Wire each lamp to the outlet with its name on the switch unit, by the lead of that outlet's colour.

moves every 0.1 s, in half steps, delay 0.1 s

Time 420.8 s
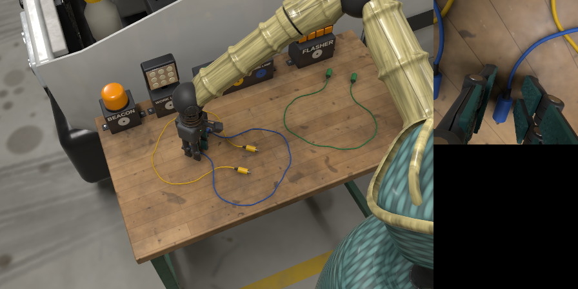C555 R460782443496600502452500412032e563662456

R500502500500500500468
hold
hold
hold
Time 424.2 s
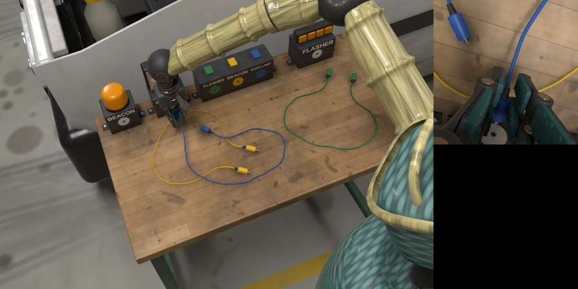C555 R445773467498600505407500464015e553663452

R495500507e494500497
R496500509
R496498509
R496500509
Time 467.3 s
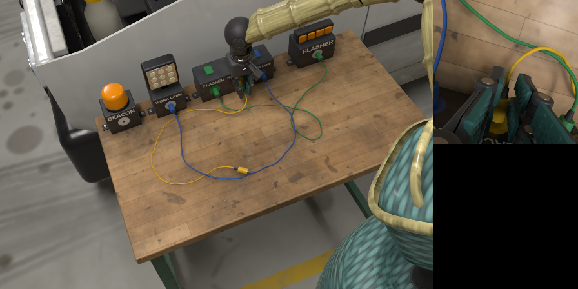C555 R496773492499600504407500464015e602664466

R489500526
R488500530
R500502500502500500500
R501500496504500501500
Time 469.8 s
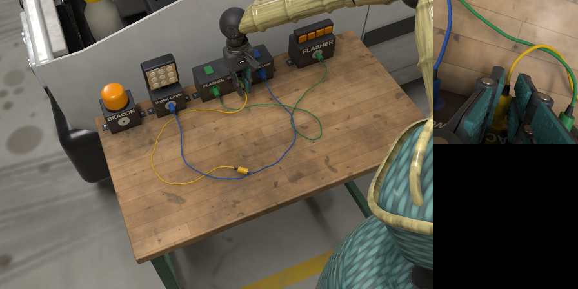C555 R496772493504599490407500464015e600669468

R492498521
R489500524
R489500524
R500500502502500500500
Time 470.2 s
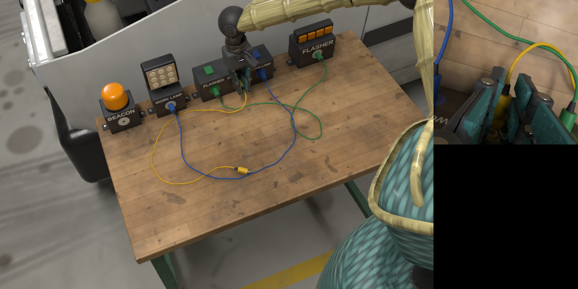C555 R495772495504599489407500464015e599670468

hold
hold
hold
hold
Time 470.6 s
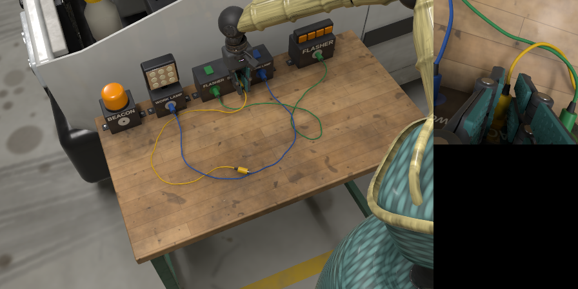C555 R495772495504599490407500464015e599670468

hold
R500498500504500503500
R500498498
hold
hold
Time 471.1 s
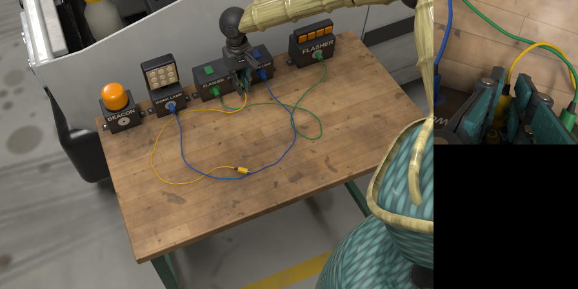C555 R495772495503600491407500464015e600669468

R500496498500500500540
R500496498500500500540
R500496498500500500540
R500500500500500498535
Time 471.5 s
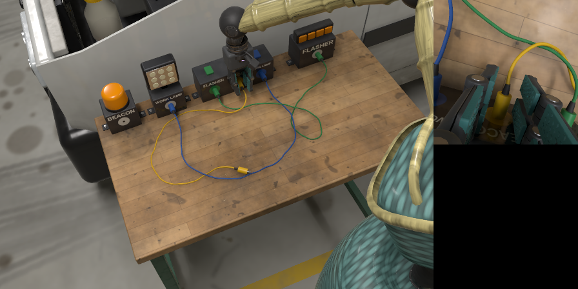C555 R496772495503600491407500464041e600669468

R498500500
hold
R501488494
R505466487
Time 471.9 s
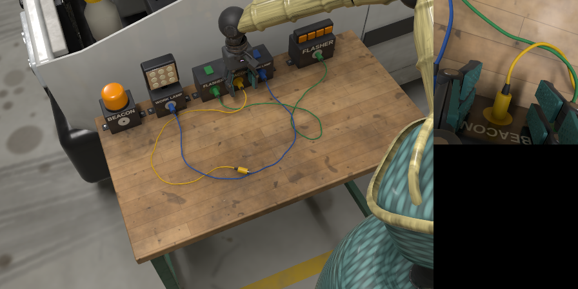C555 R495772495504600491407500464064e599669468

R505454472503510505500
R506454454510524512500
R506464444514536521500
R503474442517544530500e563444469
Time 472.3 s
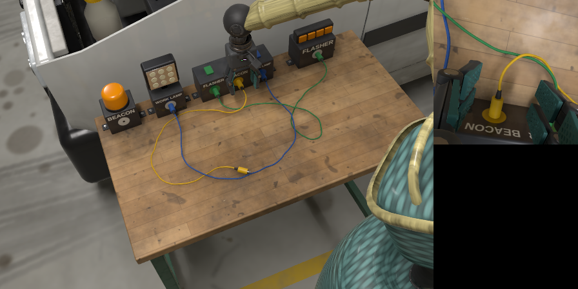C555 R497763487497600496403496475064e605663465

R500484445515548537500e561446467
R499488449513548539500e551448465
R499490451507546538500e537450466
R496492455500544535500e515444462
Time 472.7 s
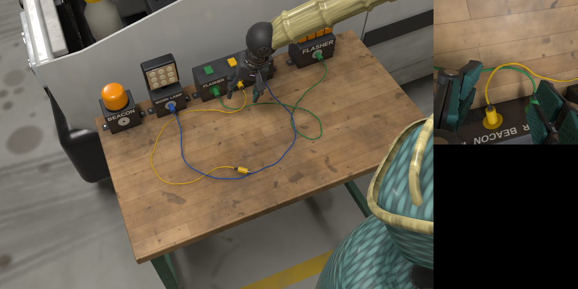C555 R497760476472595513405470508064e617651458

R496494458496542532500e494436454
R496496458491542529500e487446459
R496496455483544525500e489462470
R495496452478546520500e491478482
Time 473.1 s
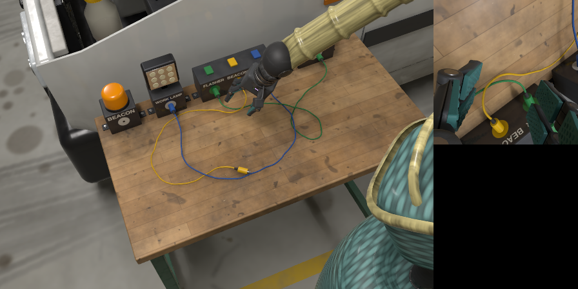C555 R496759466456587521422451538064e618638449

R493498450471550515500e493490493
R490498447467552512500e493496497
R490498447466554508500
R492500448465552502500
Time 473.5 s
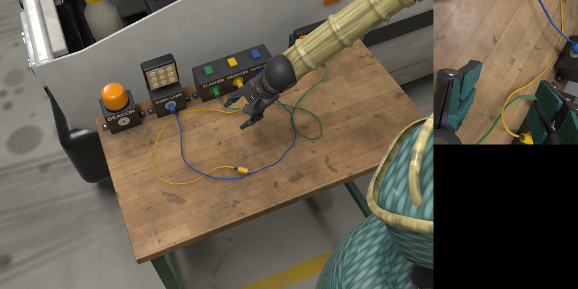C555 R494758455453586520449455574064e616635446

R491502450465550491500
R489504449466548484500
R489506451470546476500
R490510453473544471500
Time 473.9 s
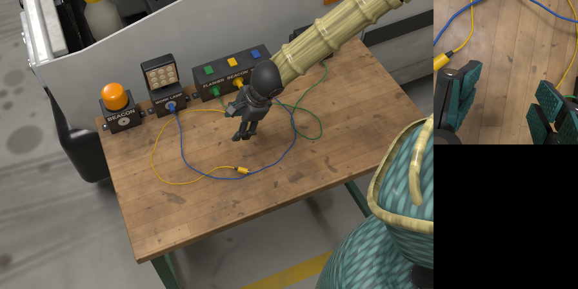C555 R492759444467593513480480596064e608633445

R490512453475544469500
R490514455482542468500
R492518456485538469500
R490522457489532473500
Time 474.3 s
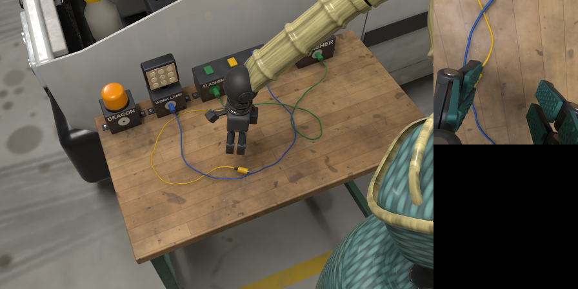C555 R490762434492600503510497599064e592633443

R491526464493530480500
R493524472496520487500
R496520477499510494500
R498514487
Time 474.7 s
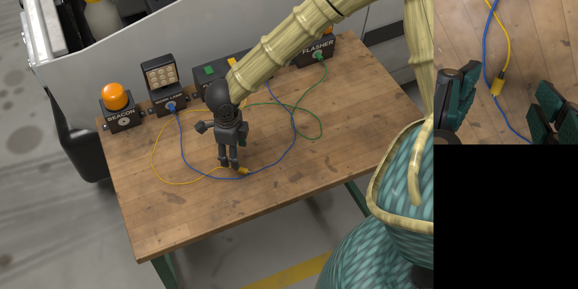C555 R488767427505600499528500596064e578633440

R499506496
hold
hold
R502522500500504502464
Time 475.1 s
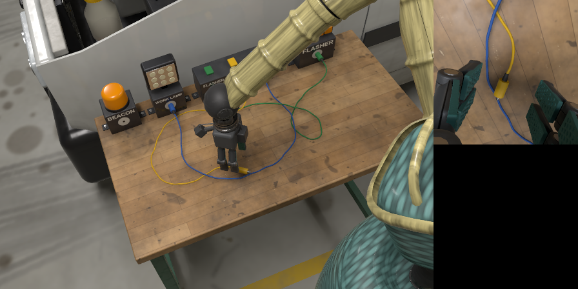C555 R488768426505600499529499596064e575633439

R504544501501508504500
R504550501501508506500
R502544500e476506498
R502534500502502502500e476506498
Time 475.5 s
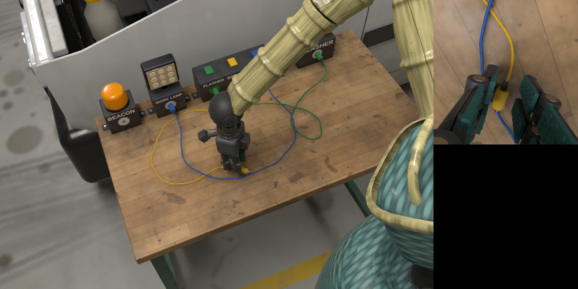C555 R489777426502600499534500594028e572635440

R500524498e484508499
R500514498e492504500
Re496502499
hold
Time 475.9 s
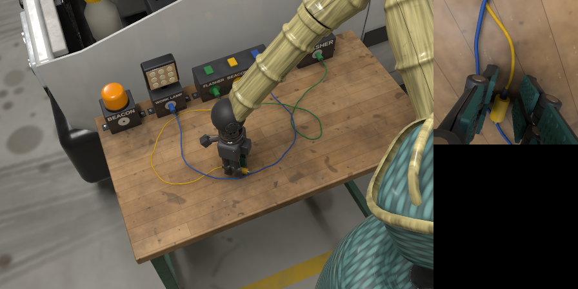C555 R489782426502600499534500594028e569637440

hold
R500498500500500500472
hold
hold
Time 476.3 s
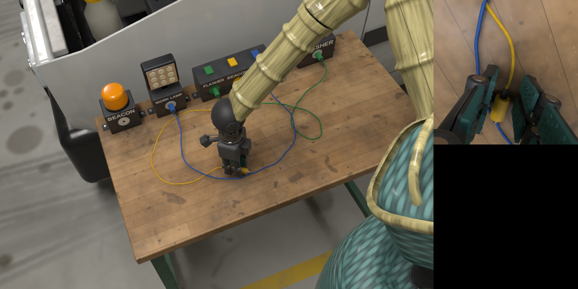C555 R489781426502600500534500594022e569637440

hold
hold
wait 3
R496476501500498500500
R492452500500494502500
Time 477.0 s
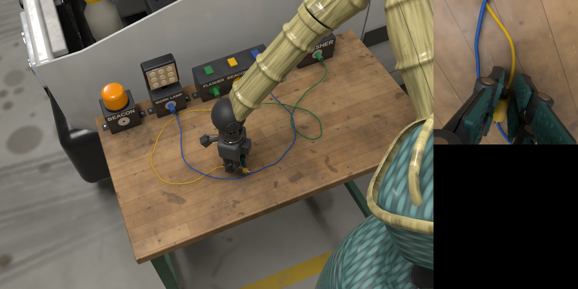C555 R489781426502600500534500594015e569637440

R479436502502482509500
R466434506505468517500
R453444510509458526500e544488504
R446456508512454533500e536492505
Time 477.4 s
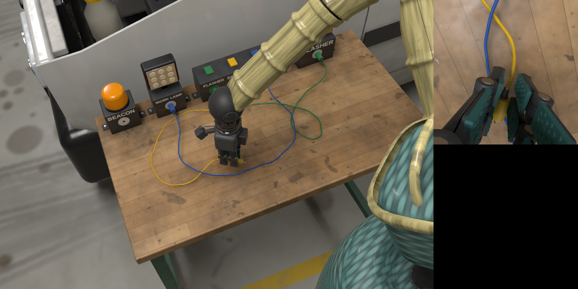C555 R484769427495600502521500598015e577634440

R440466507515452537500e526496503
R439474509518452536500
R439482511522452535500
R437488511525450531500
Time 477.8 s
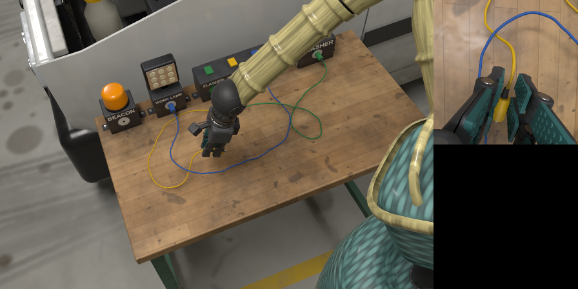C555 R472761429469595506486489598015e583633441

R435490508526448523500
R433494510527448517500
R435498510529448509500
R435500512530446502500
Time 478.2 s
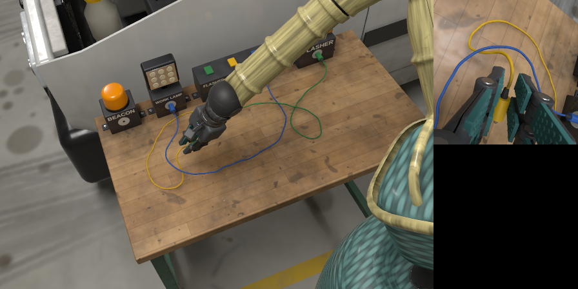C555 R458759432450586508455466582015e579635442

R435502512531446496500
R435504512530448493500
R437506511525450486500
R441508511522452478500
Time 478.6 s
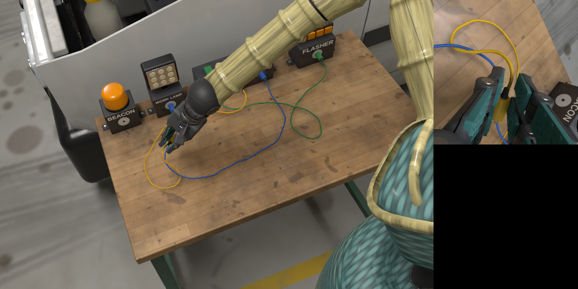C555 R444759435449586507426453548015e572644447

R443512512520452471500
R443514512516452466500
R445518512513454466500
R446522514511454463500
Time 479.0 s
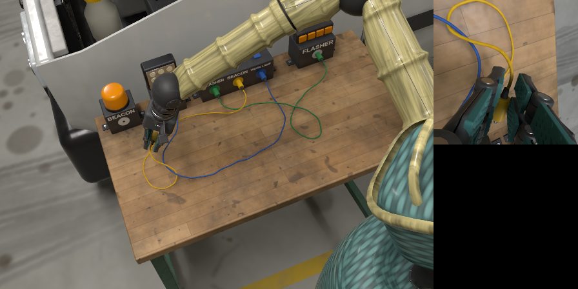C555 R431761437467594504406467511015e559658452

R446526516509456465500
R448530519506460469500
R452532526502464476500e418558470
R457532533501470484500
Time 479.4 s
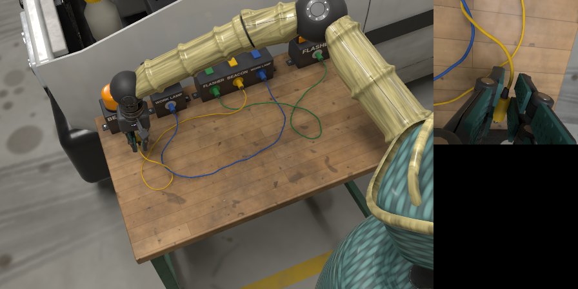C555 R420767441492600502403492478015e538673448

R464524540501482492500
R472516542
R481506537
R489502528
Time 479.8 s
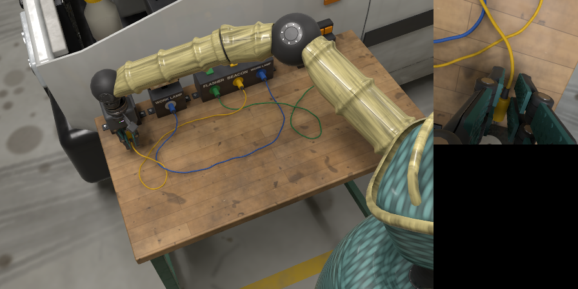C555 R412772449500600501407501464015e528684444

R495500515
hold
hold
hold
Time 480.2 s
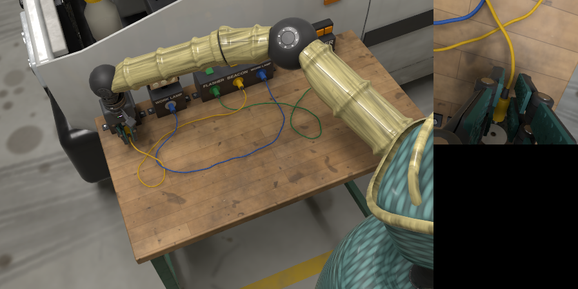C555 R410773453500600501407500465015e526686444

R500500500
R497500504
R495498507
R494498509
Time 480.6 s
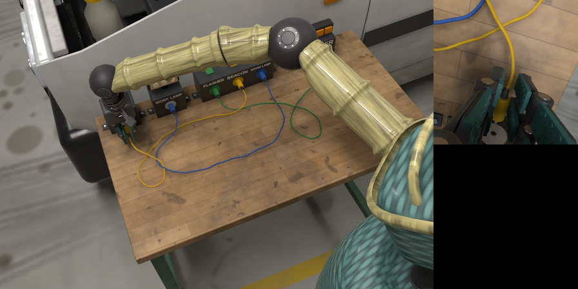C555 R410772454500600502406500465015e526686444

R494498509
R497498507
R496500509
R496500509
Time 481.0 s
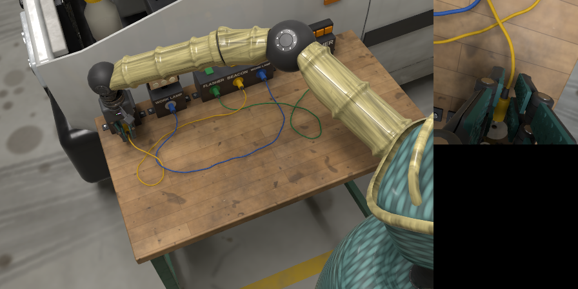C555 R409772456500600501407500465015e525687444

R496500509
R496500509
R493500513
R493500513
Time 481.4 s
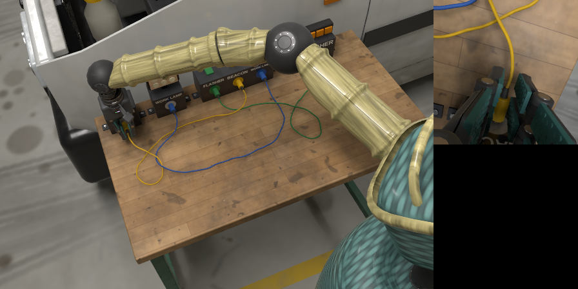C555 R408772457500600501406500465015e524689443

R493500515
R493500517
R492500519
R492500519504498503500
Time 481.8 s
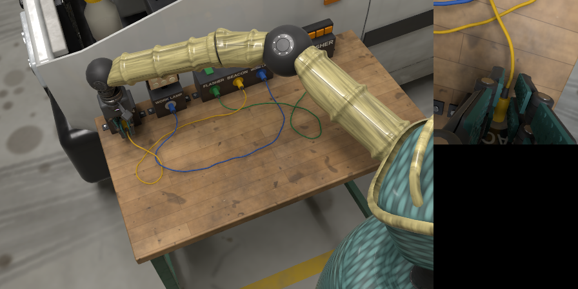C555 R407772459500600501406501465015e523690443

R492502523
R500502502502500502500
hold
hold
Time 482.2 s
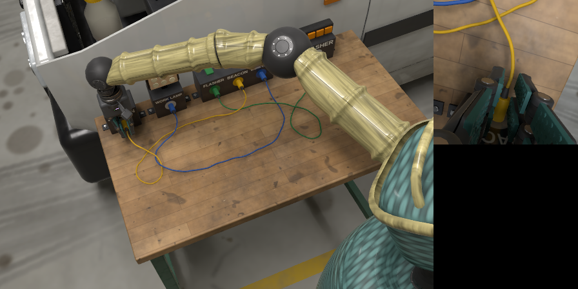C555 R407772459501600500406500465015e523691443

R499502504502500500500
hold
hold
R500500502504500503500
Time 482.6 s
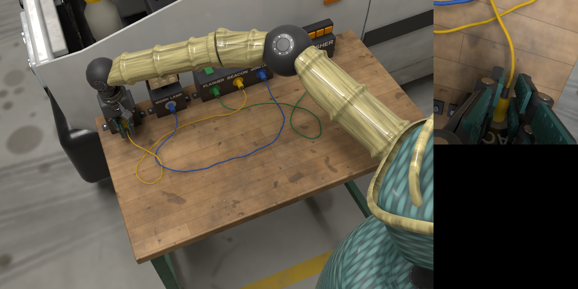C555 R407772459500600500406500465015e524690443

R500500500
hold
hold
R500500500500500500540
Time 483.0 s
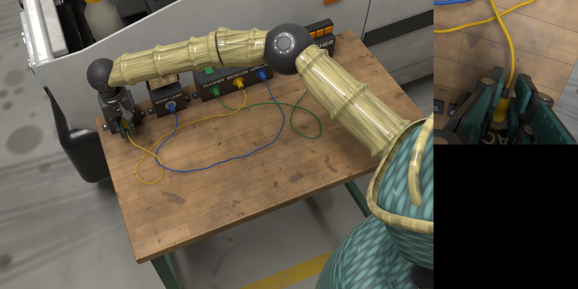C555 R408772459499600501407500464015e524689443

R500500500500500500540
R500500500502500500540
R500500500502500500536
hold
